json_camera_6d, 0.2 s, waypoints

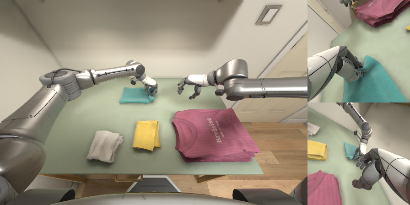R 173 -43 581, -14 57 81, -81 -54 24, 45, tips 14 20 134, 24 82 135, 6 82 135, -11 83 132. L -22 -57 776, -5 65 76, -100 -2 -5, 3, tips 17 -39 135, 25 -58 137, 7 -58 136, -11 -53 132. Base. Head 0 49. Camera 1328, 0 -66 -75
{"right": {"position": [0.173, -0.043, 0.581], "rotation": [-0.573, 0.621, -0.535, -0.808, -0.540, 0.238], "gripper": 0.045, "thumb": [0.014, 0.020, 0.134], "index": [0.024, 0.082, 0.135], "middle": [0.006, 0.082, 0.135], "ring": [-0.011, 0.083, 0.132]}, "left": {"position": [-0.022, -0.057, 0.776], "rotation": [0.015, 0.757, -0.653, -0.999, -0.020, -0.046], "gripper": 0.003, "thumb": [0.017, -0.039, 0.135], "index": [0.025, -0.058, 0.137], "middle": [0.007, -0.058, 0.136], "ring": [-0.011, -0.053, 0.132]}, "base": [0.000, 0.000, 0.000], "head": [0.000, 0.851]}

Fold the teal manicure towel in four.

{"right": {"position": [0.173, -0.043, 0.582], "rotation": [-0.573, 0.621, -0.535, -0.808, -0.539, 0.239], "gripper": 0.045, "thumb": [0.013, 0.020, 0.134], "index": [0.025, 0.082, 0.135], "middle": [0.006, 0.082, 0.135], "ring": [-0.011, 0.083, 0.132]}, "left": {"position": [-0.025, -0.059, 0.774], "rotation": [0.015, 0.756, -0.654, -1.000, -0.003, -0.027], "gripper": 0.000, "thumb": [0.022, -0.076, 0.117], "index": [0.020, -0.034, 0.126], "middle": [0.006, -0.047, 0.130], "ring": [-0.011, -0.052, 0.131]}, "base": [0.000, 0.000, 0.000], "head": [-0.003, 0.851]}
